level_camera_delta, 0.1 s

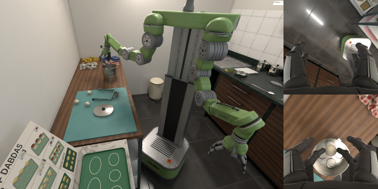R -380 504 1439, -28 94 20, 57 0 82, 85, tips 18 -51 146, 18 50 147, -18 24 148, -18 -24 148. L 439 624 399, 0 100 0, -79 0 61, 126, tips 18 74 147, 18 -74 147, -18 -74 147, -18 74 147. Base. Camera 708, 2 54 84, 100 -3 0

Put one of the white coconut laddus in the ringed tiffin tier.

R501500498500500500501t500499500i500500500m500498499r500502499 L500500500500500500500 B500500500
